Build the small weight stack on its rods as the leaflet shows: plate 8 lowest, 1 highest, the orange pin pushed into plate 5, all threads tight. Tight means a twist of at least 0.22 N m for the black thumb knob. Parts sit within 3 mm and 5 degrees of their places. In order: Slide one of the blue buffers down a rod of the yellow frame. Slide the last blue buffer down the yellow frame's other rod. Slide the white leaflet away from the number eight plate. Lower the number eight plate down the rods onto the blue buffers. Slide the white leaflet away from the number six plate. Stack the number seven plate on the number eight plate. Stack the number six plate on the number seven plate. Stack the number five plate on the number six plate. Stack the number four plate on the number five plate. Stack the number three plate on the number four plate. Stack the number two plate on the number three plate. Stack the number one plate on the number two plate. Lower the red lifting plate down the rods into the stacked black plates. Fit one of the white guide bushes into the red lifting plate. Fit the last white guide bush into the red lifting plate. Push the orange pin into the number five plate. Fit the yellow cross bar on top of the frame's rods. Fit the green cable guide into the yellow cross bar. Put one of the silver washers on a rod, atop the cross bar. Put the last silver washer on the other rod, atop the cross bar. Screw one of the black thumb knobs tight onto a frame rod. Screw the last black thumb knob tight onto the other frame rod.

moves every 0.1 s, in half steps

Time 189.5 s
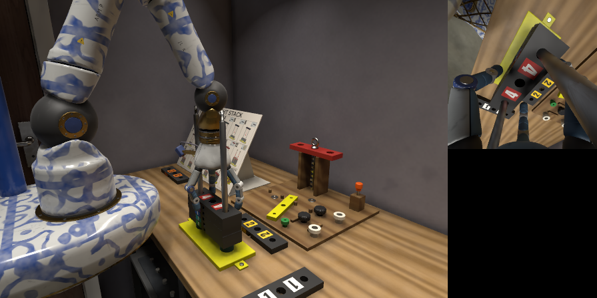C516 R490581409498600500582502557102t500454648i557534651m445535647e452447402

Rt500507500i511506497m495501501
Rt500505499i513507495m495500500
Rm494501500
Ri506503497m494502499
Rm494502500
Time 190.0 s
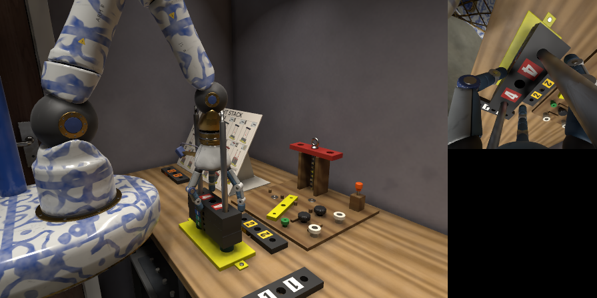C516 R490581409498600500582502557114t500462647i572541646m436538648e452447402

Rm495502499
R498498499m495503499
R495488497t500501500m495503499
R491474495
R493446496t500501499m498501499
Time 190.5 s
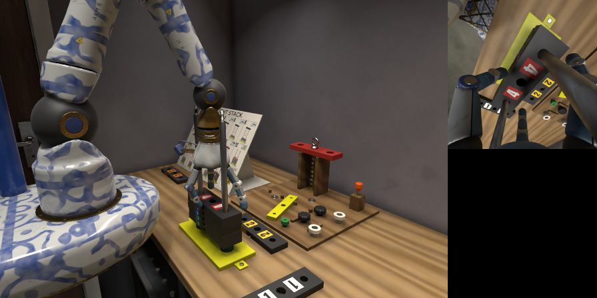C516 R489578408498600500582502557120t500463647i573542646m428542646e450446400

R496418500t500501499
R499394502t500501499
R500378500
R500372500t500501500
R499376502
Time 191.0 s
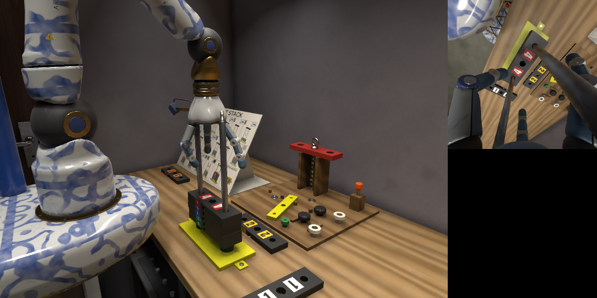C516 R488550408498600500582501557120t500464646i573542646m427542645e429440382

R493392512
R481414528
R462444559
R445466586
R435478603
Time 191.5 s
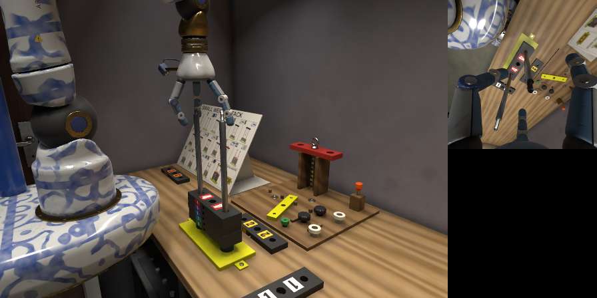C516 R481530420499600499582502557119t500465646i573542646m427542645e421440374

R430482607502500501500
R427484608
R426482610502502501500
R428482611
R429484609
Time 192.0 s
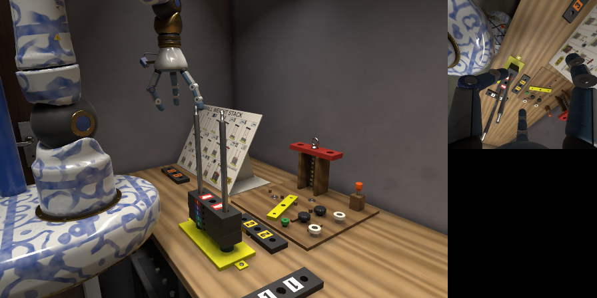C516 R462526448499600499583501556119t500465646i573542646m427542645e424440381

R429486609
R427490612
R433504614503502499500
R438520614
R450544610
